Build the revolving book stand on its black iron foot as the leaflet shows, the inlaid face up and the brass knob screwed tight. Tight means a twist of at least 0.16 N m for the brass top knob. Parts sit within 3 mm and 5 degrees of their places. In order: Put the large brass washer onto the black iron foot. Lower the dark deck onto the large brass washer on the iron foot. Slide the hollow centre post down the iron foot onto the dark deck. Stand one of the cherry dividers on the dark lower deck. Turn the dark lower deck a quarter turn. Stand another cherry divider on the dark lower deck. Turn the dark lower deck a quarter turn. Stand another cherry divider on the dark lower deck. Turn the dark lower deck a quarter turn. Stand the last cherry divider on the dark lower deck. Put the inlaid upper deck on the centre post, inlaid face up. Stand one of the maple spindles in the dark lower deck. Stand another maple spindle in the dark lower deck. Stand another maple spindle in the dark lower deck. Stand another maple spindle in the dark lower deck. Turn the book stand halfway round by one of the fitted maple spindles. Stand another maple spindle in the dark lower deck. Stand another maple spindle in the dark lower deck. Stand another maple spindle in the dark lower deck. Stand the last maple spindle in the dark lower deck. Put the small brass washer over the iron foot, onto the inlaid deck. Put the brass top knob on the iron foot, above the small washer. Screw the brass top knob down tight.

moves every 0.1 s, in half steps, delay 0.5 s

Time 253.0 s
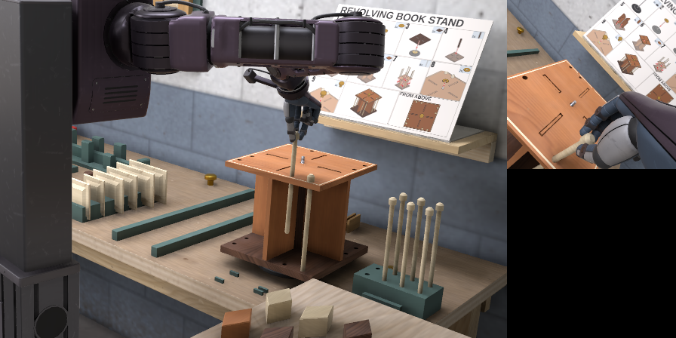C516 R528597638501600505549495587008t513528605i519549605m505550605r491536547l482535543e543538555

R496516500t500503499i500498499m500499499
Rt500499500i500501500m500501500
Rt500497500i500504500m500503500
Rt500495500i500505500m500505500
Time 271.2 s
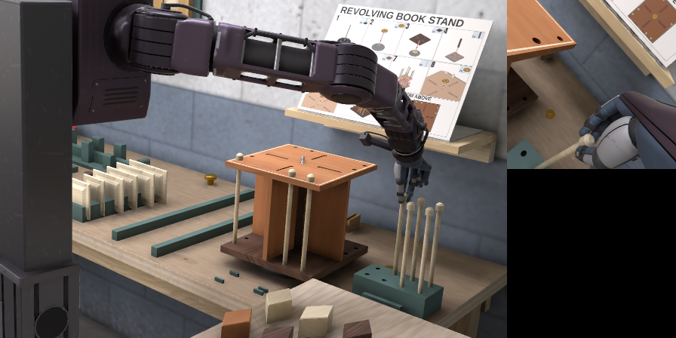C516 R587621633500600500549500587008t513526604i520547605m505547605r492533550l483533545e542548563

R494432502e503458486
R490420501e503448480
R480408503
R470396504r500501499l500501499
R462392505
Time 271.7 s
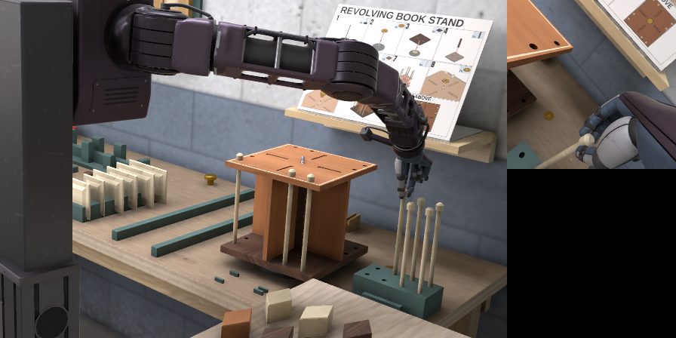C516 R587615633501600500549500587008t513527604i520548605m505548605r492534549l482533544e543544562

R457390509e492440474
R451390511e491440483
R447392516e489444487
R441396520e487446493
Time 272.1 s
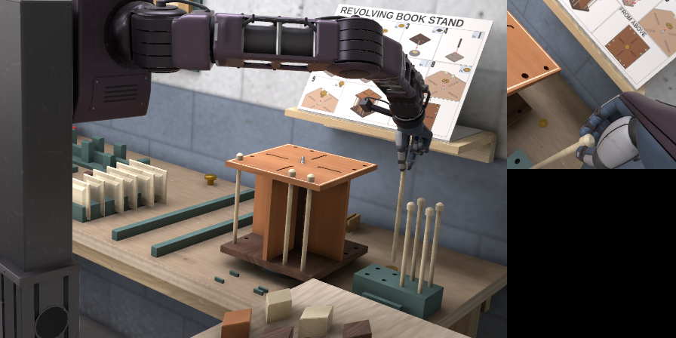C516 R585598634501600500549500587009t512526604i520547605m505548605r491534548l482534543e543533558

R436402525e486446501
R430408529
R424416535t502512496r500501499
R419424540
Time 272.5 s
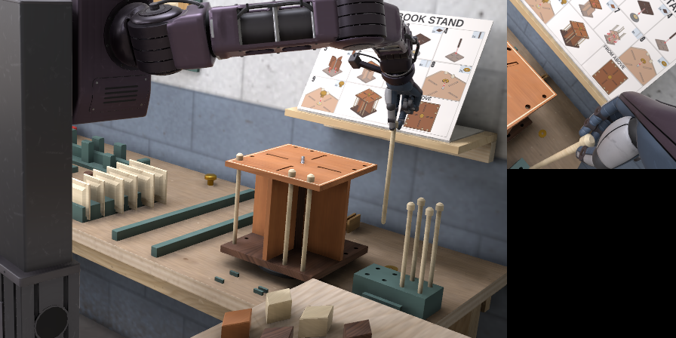C516 R576577636501600500549499587009t512526604i520547605m505548605r492535547l482535543e541522554

R411436544
R405448549e479454538
R401460553502498500500e477456546
R398470557e475460550
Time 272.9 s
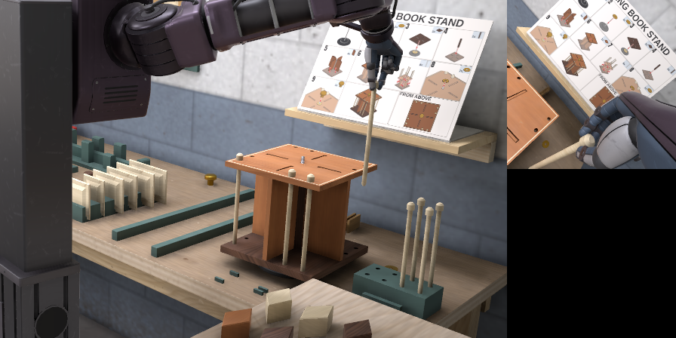C516 R563559641501600500549500587008t512526604i520547605m505548605r492535547l482535543e538512555

R398484557502500502500e474466556
R398496559502500502500e472470562
R398506559e471476566
R398516559502500502500e469482570
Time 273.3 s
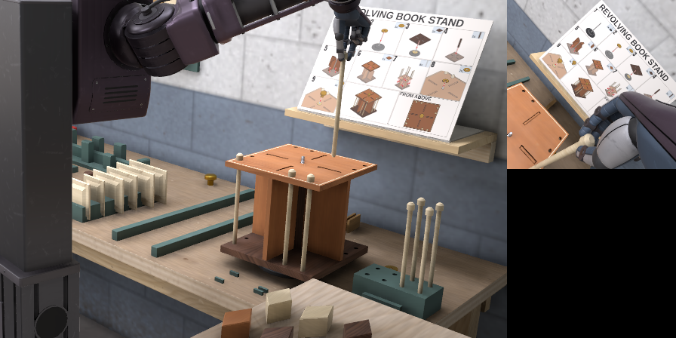C516 R546548651501600500549499587008t513527604i520548605m505548605r492536547l482535543e534503562

R400524557502500502500e467490570
R404530555504500502500e465494571
R425536541
R456542523
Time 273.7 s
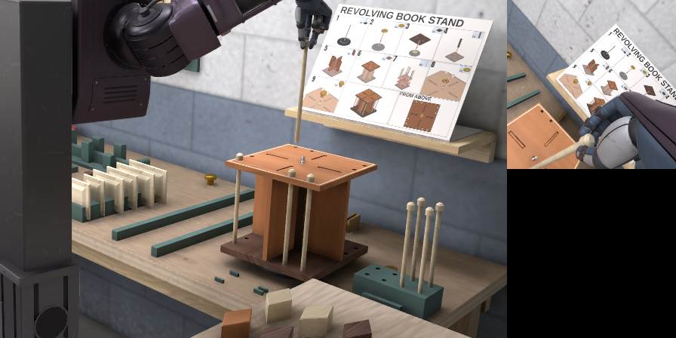C516 R526547662500600501549499587008t513527604i520548605m505548605r492536547l482535543e529497575

R483536509
hold
hold
R496500498
